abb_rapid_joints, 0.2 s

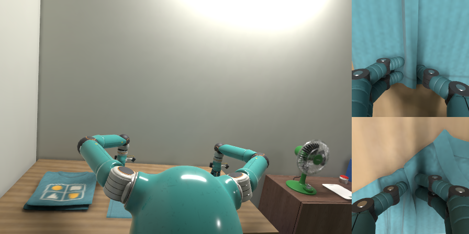R joints 106 77 -79 79 98 -83 -151, 590 -367 18, 0 1 -100, -100 5 0, 10, tips 0 -13 146, 12 14 146, -12 14 147. L joints 115 61 -86 75 -81 82 -145, 621 233 18, 0 0 -100, -100 5 0, 14, tips 0 14 145, 12 -17 146, -12 -18 146. Torso joints 356. Base. Camera -681 251 669, 96 -23 -18, -21 -97 14
T_ROB_R: MoveAbsJ [106.0,77.4,-78.7,79.3,98.1,-82.9,-151.3], vmax, fine, tool0;
T_ROB_R: g_MoveTo 10.0;
T_ROB_R: Set_thumb [0.0,-13.1,145.9];
T_ROB_R: Set_index [11.5,14.0,146.3];
T_ROB_R: Set_middle [-11.5,14.0,146.6];
T_ROB_L: MoveAbsJ [114.8,60.9,-85.6,74.8,-80.6,82.1,-144.5], vmax, fine, tool0;
T_ROB_L: g_MoveTo 14.4;
T_ROB_L: Set_thumb [0.0,14.4,145.0];
T_ROB_L: Set_index [11.5,-16.6,146.1];
T_ROB_L: Set_middle [-11.5,-17.6,145.8];
Set_torso [356.1];
Set_base [0.0,0.0,0.0];

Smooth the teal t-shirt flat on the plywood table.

T_ROB_R: MoveAbsJ [105.6,77.8,-78.7,80.3,97.9,-82.6,-150.8], vmax, fine, tool0;
T_ROB_R: g_MoveTo 1.1;
T_ROB_R: Set_thumb [0.0,-7.1,144.9];
T_ROB_R: Set_index [11.5,10.0,146.3];
T_ROB_R: Set_middle [-11.5,9.0,146.5];
T_ROB_L: MoveAbsJ [114.6,61.4,-85.7,75.6,-80.6,82.0,-144.2], vmax, fine, tool0;
T_ROB_L: g_MoveTo 8.0;
T_ROB_L: Set_thumb [0.0,10.4,146.0];
T_ROB_L: Set_index [11.5,-12.6,147.1];
T_ROB_L: Set_middle [-11.5,-14.7,146.9];
Set_base [0.0,-0.1,0.0];
